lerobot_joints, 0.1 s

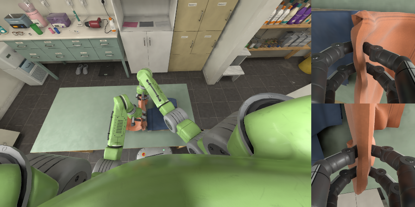R joints -20 1 50 50 48 -118 -18, 523 6 159, 3 16 -99, 17 97 17, 3, tips 19 -6 146, 18 13 145, -18 9 147, -18 -10 146. L joints -18 -33 52 89 148 132 54, 355 37 159, -4 -27 -96, 17 95 -27, 3, tips 17 4 146, 18 -16 146, -18 -13 146, -18 6 146. Torso joints 843. Base. Head -12 63. Camera 95 -12 870, 44 -9 -89, -20 -98 0
{"right_j1.pos": -20.5, "right_j2.pos": 1.0, "right_j3.pos": 50.4, "right_j4.pos": 49.6, "right_j5.pos": 48.3, "right_j6.pos": -118.4, "right_j7.pos": -18.3, "right_grip.pos": 2, "right_thumb_x.pos": 19.1, "right_thumb_y.pos": -6.1, "right_thumb_z.pos": 146.1, "right_index_x.pos": 18.4, "right_index_y.pos": 12.9, "right_index_z.pos": 144.9, "right_middle_x.pos": -18.4, "right_middle_y.pos": 8.8, "right_middle_z.pos": 147.0, "right_ring_x.pos": -18.4, "right_ring_y.pos": -10.0, "right_ring_z.pos": 146.1, "left_j1.pos": -18.1, "left_j2.pos": -33.1, "left_j3.pos": 52.1, "left_j4.pos": 89.1, "left_j5.pos": 147.6, "left_j6.pos": 132.5, "left_j7.pos": 54.0, "left_grip.pos": 3, "left_thumb_x.pos": 17.3, "left_thumb_y.pos": 3.5, "left_thumb_z.pos": 145.6, "left_index_x.pos": 18.4, "left_index_y.pos": -15.9, "left_index_z.pos": 146.0, "left_middle_x.pos": -18.4, "left_middle_y.pos": -12.6, "left_middle_z.pos": 146.3, "left_ring_x.pos": -18.4, "left_ring_y.pos": 6.5, "left_ring_z.pos": 146.2, "t1.pos": 843.0, "forward.pos": 0.0, "left.pos": 0.0, "turn_left.pos": 0.0, "pan.pos": -11.6, "tilt.pos": 62.9}

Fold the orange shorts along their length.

{"right_j1.pos": -18.0, "right_j2.pos": -1.2, "right_j3.pos": 50.6, "right_j4.pos": 51.4, "right_j5.pos": 49.5, "right_j6.pos": -117.7, "right_j7.pos": -21.4, "right_grip.pos": 0, "right_thumb_x.pos": 18.4, "right_thumb_y.pos": 21.7, "right_thumb_z.pos": 128.3, "right_index_x.pos": 18.4, "right_index_y.pos": -22.6, "right_index_z.pos": 123.1, "right_middle_x.pos": -18.4, "right_middle_y.pos": -32.9, "right_middle_z.pos": 117.0, "right_ring_x.pos": -18.4, "right_ring_y.pos": 27.7, "right_ring_z.pos": 120.4, "left_j1.pos": -21.0, "left_j2.pos": -31.8, "left_j3.pos": 50.5, "left_j4.pos": 89.0, "left_j5.pos": 148.3, "left_j6.pos": 130.7, "left_j7.pos": 57.8, "left_grip.pos": 0, "left_thumb_x.pos": 18.1, "left_thumb_y.pos": -23.0, "left_thumb_z.pos": 128.3, "left_index_x.pos": 18.4, "left_index_y.pos": 23.5, "left_index_z.pos": 122.1, "left_middle_x.pos": -18.4, "left_middle_y.pos": 27.8, "left_middle_z.pos": 119.6, "left_ring_x.pos": -18.4, "left_ring_y.pos": -31.6, "left_ring_z.pos": 118.1, "t1.pos": 843.1, "forward.pos": 0.0, "left.pos": 0.1, "turn_left.pos": 0.0, "pan.pos": -11.6, "tilt.pos": 62.9}
